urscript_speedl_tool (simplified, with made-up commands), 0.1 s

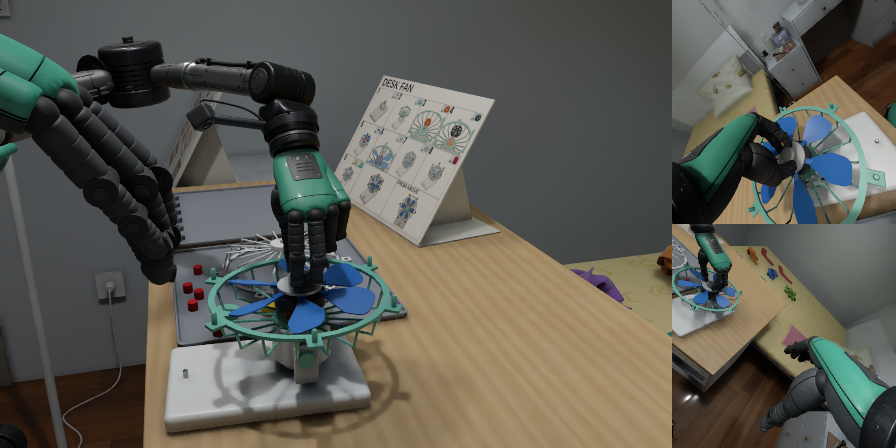R -151 121 273, 0 100 0, 92 0 40, 96, tips 15 -12 123, 21 106 124, 4 106 125, -13 107 122, -28 104 102. L -44 296 651, 0 100 0, -34 -1 94, 18, tips 17 -30 124, 24 -64 125, 5 -63 125, -10 -40 58, -21 -40 53. Base. Camera 442, 0 34 94, 100 1 0

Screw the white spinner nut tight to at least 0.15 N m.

right: speedl(in_tool([0.000, 0.000, 0.000, 0.00, 0.00, 0.00]), a=5)
right: rq_move(0)
right: set_thumb([0.000, 0.000, 0.000])
right: set_index([0.000, 0.000, 0.000])
right: set_middle([0.000, 0.000, 0.000])
right: set_ring([0.000, 0.000, 0.000])
right: set_little([0.000, 0.000, 0.000])
left: speedl(in_tool([-0.003, -0.002, 0.002, 0.01, 0.04, 2.05]), a=5)
left: rq_move(247)
left: set_thumb([-0.010, 0.003, -0.001])
left: set_index([0.000, 0.000, 0.000])
left: set_middle([0.000, 0.000, 0.000])
left: set_ring([0.000, 0.000, 0.000])
left: set_little([0.000, 0.000, 0.000])
set_base([0.000, 0.000, 0.00])
